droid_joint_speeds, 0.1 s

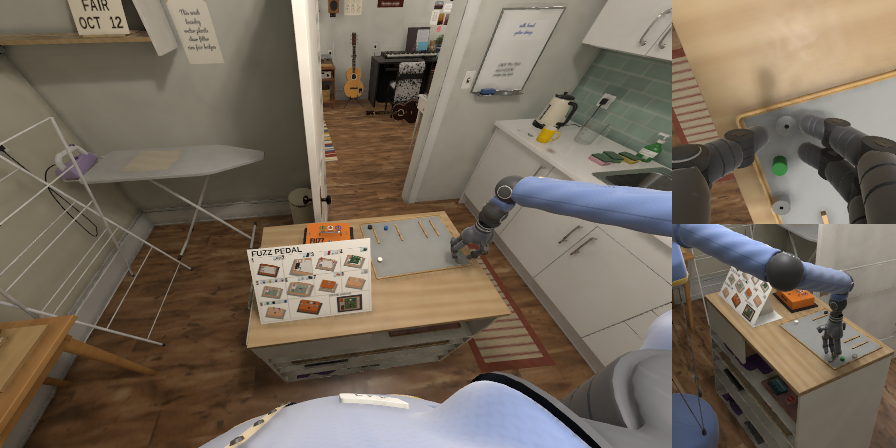R joints 77 73 -103 95 -65 -6 39, 629 -642 61, 1 0 -100, 31 95 0, 28, tips 0 -26 176, 15 24 178, -15 25 178. Torso joints 872. Base. Camera 135 -21 868, 68 -8 -73, -13 -99 -1

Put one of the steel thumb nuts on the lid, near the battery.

[-0.13, -0.07, -0.02, -0.11, 0.15, -0.01, -0.04, 0.81, 0.000, 0.000, 0.000, 0.000, 0.000, 0.000, 0.000, 0.000, 0.000, 0.001, 0.000, 0.000, 0.00]
